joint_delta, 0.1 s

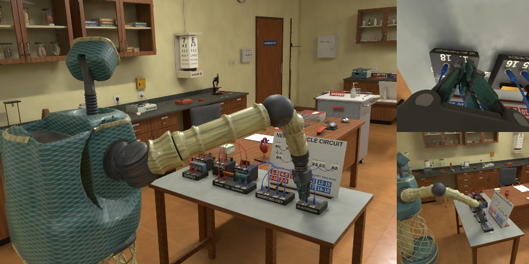R joints 117 40 27 81 -64 -42 34, 883 -459 80, 21 -4 -98, 19 98 0, 5. Torso joints 677. Base. Camera -639 -1150 817, 72 65 -24, 66 -75 -4

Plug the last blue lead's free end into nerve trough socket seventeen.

R497499500497501501499495 B500500500
